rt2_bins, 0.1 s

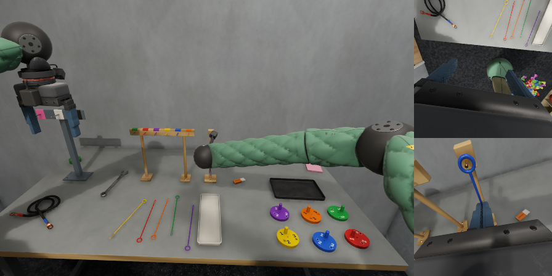R 999 150 181, 90 5 -42, 6 -100 0, 2. L 600 504 431, 0 0 -100, 0 -100 0, 110. Camera 155 23 649, 90 15 -42, 17 -99 0

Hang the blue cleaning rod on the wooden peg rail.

0 120 130 129 128 128 128 255 128 128 128 128 128 128 0
